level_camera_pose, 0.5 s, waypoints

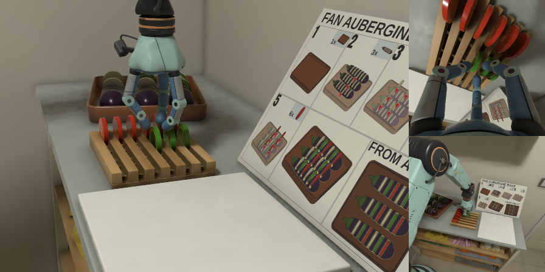R -75 274 868, 0 100 0, 93 0 35, 25, tips 0 -20 147, 18 10 147, -18 10 146. Base. Camera 346, 1 33 94, 100 -2 0
R481568467500600500593500535025t500500500i500500500m500500500 B500500500

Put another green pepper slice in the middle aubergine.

R481571467500600500593500536000t500507500i491495500m508495500
